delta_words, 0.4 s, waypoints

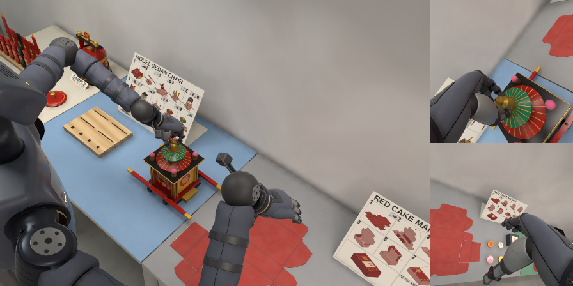R 169 803 510, 0 100 0, 89 0 45, 96, tips 15 -12 123, 21 106 124, 4 106 125, -13 107 122, -28 104 102. L -94 1096 1014, -1 100 1, -88 -1 -47, 10, tips 17 -29 125, 15 -66 125, 7 -44 67, -10 -40 59, -21 -40 54. Camera 1353, 4 73 68, 100 -6 0

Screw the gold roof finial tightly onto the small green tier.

R down 1 away 1 cw 1 L away 1 cw 33 tipright 1 close 10t498486496i502514496m500499496r500499498l500499497
